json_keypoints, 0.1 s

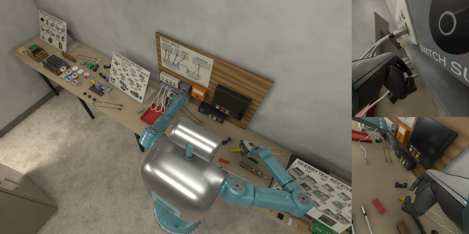R 408 -200 181, -14 22 -97, 85 53 0, 10, tips 18 29 106, 18 65 108, 6 43 74. L 616 490 50, 42 20 -88, 3 -98 -21, 1, tips 15 -35 106, 18 -57 109, 7 -46 62. Base. Camera -272 -133 1418, 45 29 -84, 56 -83 1
{"right": {"points": [423.8, -226.3, 297.2, 394.7, -208.2, 181.2, 420.4, -192.0, 181.3], "thumb": [17.8, 28.7, 106.4], "index": [17.7, 65.0, 107.7], "middle": [6.4, 43.1, 74.0]}, "left": {"points": [565.2, 465.0, 156.2, 616.2, 479.1, 48.0, 615.6, 500.0, 52.5], "thumb": [15.3, -34.9, 106.3], "index": [18.2, -56.9, 109.4], "middle": [6.7, -45.6, 62.5]}, "base": [0.0, 0.0, 0.000]}

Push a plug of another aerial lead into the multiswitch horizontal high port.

{"right": {"points": [423.4, -226.5, 297.3, 394.3, -208.4, 181.3, 420.0, -192.2, 181.4], "thumb": [17.8, 28.7, 106.7], "index": [17.7, 65.4, 107.4], "middle": [6.4, 43.1, 74.2]}, "left": {"points": [561.7, 464.4, 159.7, 612.4, 477.2, 51.1, 611.8, 500.5, 56.1], "thumb": [15.3, -32.4, 106.8], "index": [18.3, -58.7, 108.8], "middle": [6.7, -45.6, 61.7]}, "base": [-0.3, 0.2, 0.001]}
